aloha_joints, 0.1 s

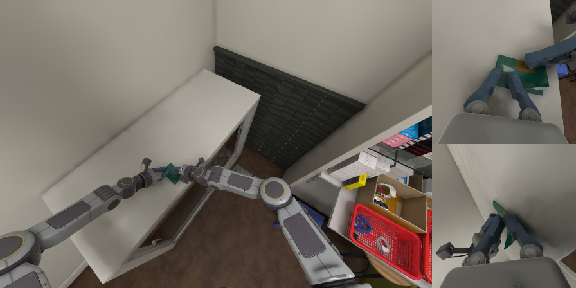R joints 73 -2 70 61 7 7 -2, 478 155 939, 42 73 -54, -27 -47 -84, 0. L joints 90 55 49 93 -1 -6 83, 480 217 937, 53 -56 -64, -72 -69 0, 12. Torso joints 576. Base. Head -6 60. Camera 226 -7 1602, 49 -5 -87, -10 -99 0
[1.574, 0.956, 0.847, 1.620, -0.020, -0.100, 1.453, 0.16, 1.274, -0.035, 1.214, 1.061, 0.127, 0.118, -0.040, 0.00, 0.576, 0.000, 0.000, 0.000, -0.101, 1.052]

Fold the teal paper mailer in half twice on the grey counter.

[1.570, 0.952, 0.847, 1.619, -0.022, -0.096, 1.453, 0.16, 1.269, -0.040, 1.210, 1.052, 0.125, 0.116, -0.042, 0.00, 0.575, 0.000, 0.000, 0.000, -0.103, 1.052]
